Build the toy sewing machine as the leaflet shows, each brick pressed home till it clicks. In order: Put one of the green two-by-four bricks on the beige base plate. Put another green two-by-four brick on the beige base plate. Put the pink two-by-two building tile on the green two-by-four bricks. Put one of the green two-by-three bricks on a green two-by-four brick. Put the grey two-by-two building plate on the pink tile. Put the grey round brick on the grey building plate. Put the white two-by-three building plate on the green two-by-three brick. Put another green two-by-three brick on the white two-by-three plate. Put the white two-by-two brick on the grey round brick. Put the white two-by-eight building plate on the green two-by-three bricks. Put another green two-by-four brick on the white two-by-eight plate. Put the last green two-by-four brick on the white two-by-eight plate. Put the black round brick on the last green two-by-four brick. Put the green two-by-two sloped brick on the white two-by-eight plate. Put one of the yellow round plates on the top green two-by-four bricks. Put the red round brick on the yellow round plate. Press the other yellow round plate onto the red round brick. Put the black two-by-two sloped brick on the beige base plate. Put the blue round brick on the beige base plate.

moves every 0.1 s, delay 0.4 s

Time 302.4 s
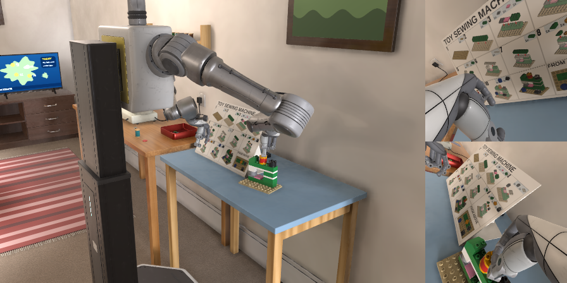C518 R557639627490599503520499598000t519544619i520555620m506546580r489543571e560569515 L492643677500600500456500410029t515481622i517419623m507453580r489456571e441573729

R498495499t502521490i504481487r500500497
Rt502520491m500500497r500500497
Rt502520491i504481488m500500497r500500497
Rt502519491m500500497r500500497
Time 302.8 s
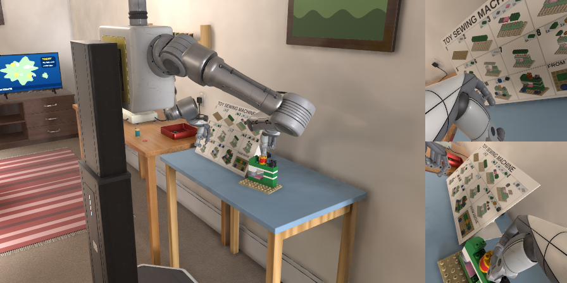C518 R558638627490599502521500598000t518543621i520555622m507547579r489543570e561568515 L492643677500600500456500410029t515481622i517419623m507453580r489456571e441573729

R500501500t502519491r500500497
R503501495500499500500t500512494i502489492r500500499
R506501488500497499500t499493500i499509499m500500502r500500503
R511500478500493498500t497479501i497523501r500500506
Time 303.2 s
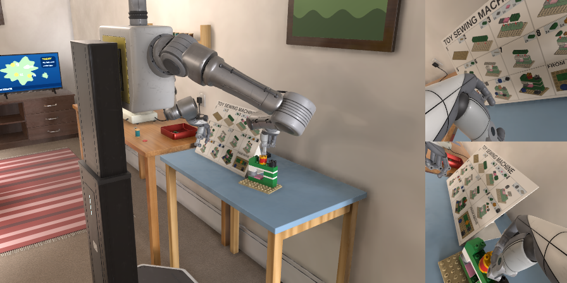C518 R557636626490599502521500598000t519545621i520554622m507547575r489543566e561567515 L492643677500600500456500410029t515481622i517419623m507453580r489456571e441573729

R514500470500489498500t496475502i497528502r500500506
R519500463499485497500i497521502m500500502
R521500459499482496500m500500505
R521500460500482496500
